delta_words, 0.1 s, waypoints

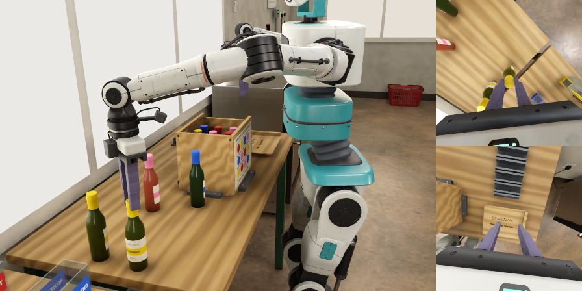R 103 373 1737, 0 100 0, 31 0 95, 50. L -214 434 842, 0 100 0, 53 0 -85, 26. Base. Camera 614, -1 34 94, 100 3 0

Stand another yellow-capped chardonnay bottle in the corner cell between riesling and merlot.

R right 0 L up 30 away 10 tipaway 0 close 26 B500500500
